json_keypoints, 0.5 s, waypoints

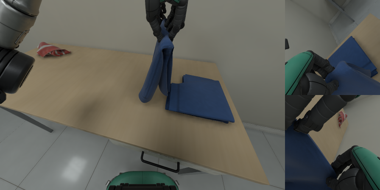R 628 -85 1106, 45 -9 -89, 20 98 1, 3, tips 15 42 123, 20 61 126, 4 59 125, -12 53 122, -28 54 110. L 466 -51 1107, 26 -5 -97, 20 98 0, 0, tips 16 -45 122, 22 -62 126, 3 -59 126, -13 -55 123, -28 -55 109. Base. Head 0 35. Camera 189 -1 1196, 66 0 -75, 0 -100 0
{"right": {"points": [573.3, -74.8, 1212.2, 625.5, -96.4, 1105.7, 630.0, -73.8, 1105.8], "thumb": [15.2, 41.7, 122.6], "index": [19.5, 60.8, 125.7], "middle": [4.3, 58.8, 125.3], "ring": [-12.2, 53.3, 122.2], "little": [-27.6, 54.3, 109.6]}, "left": {"points": [435.1, -44.7, 1223.1, 467.7, -41.2, 1107.3, 463.8, -60.8, 1107.3], "thumb": [16.4, -45.4, 121.5], "index": [21.9, -61.6, 126.0], "middle": [3.0, -58.9, 125.8], "ring": [-13.1, -54.7, 122.5], "little": [-28.0, -54.8, 109.5]}, "base": [0.0, 0.0, 0.000], "head": [0.000, 0.612]}

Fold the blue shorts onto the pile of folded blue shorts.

{"right": {"points": [575.2, -74.3, 1211.6, 627.8, -94.6, 1105.2, 631.8, -75.0, 1105.3], "thumb": [19.3, 70.9, 107.2], "index": [19.7, 39.1, 116.8], "middle": [4.3, 46.8, 120.3], "ring": [-12.0, 52.6, 122.0], "little": [-27.5, 54.2, 109.6]}, "left": {"points": [435.2, -43.8, 1222.7, 467.7, -40.3, 1106.8, 463.8, -59.9, 1106.8], "thumb": [19.8, -71.3, 107.2], "index": [20.0, -39.5, 116.9], "middle": [4.7, -47.7, 120.6], "ring": [-12.7, -52.6, 121.7]}, "base": [-10.0, -79.4, 0.035]}
